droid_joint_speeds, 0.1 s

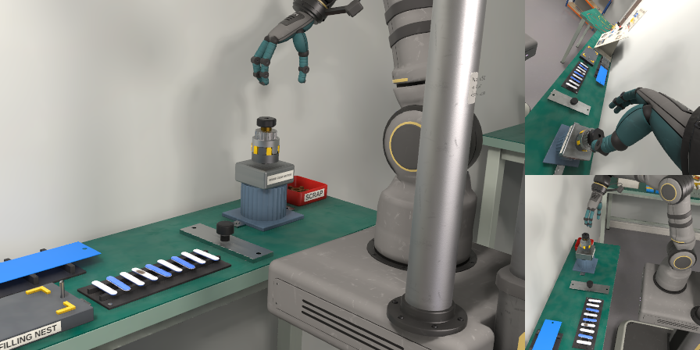R joints -4 14 -38 91 44 90 -111, 431 -83 1069, 1 0 -100, 31 95 0, 61, tips 12 2 105, 20 76 105, 5 75 105. Torso joints 520. Base. Camera -483 821 1264, 70 -66 -28, -68 -73 3

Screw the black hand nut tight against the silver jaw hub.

done
